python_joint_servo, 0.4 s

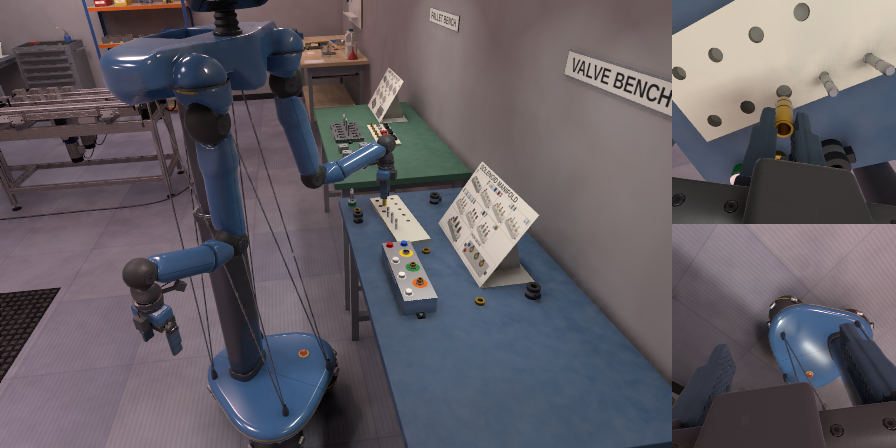R joints 97 -7 120 0 -113 0, 43 -514 114, 0 0 -100, -99 12 0, 94. L joints 46 6 103 0 -109 -46, 347 494 96, 0 0 -100, 0 -100 0, 17. Torso joints 806. Base. Camera 798 -1105 959, -33 79 -52, 93 37 -3
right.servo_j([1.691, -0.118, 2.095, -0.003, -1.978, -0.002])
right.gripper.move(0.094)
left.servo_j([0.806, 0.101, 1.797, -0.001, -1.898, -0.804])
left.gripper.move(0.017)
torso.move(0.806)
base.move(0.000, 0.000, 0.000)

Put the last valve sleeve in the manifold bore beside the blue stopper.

right.servo_j([1.691, -0.117, 2.094, -0.003, -1.978, -0.002])
left.servo_j([0.789, 0.106, 1.865, -0.001, -1.971, -0.788])
left.gripper.move(0.000)
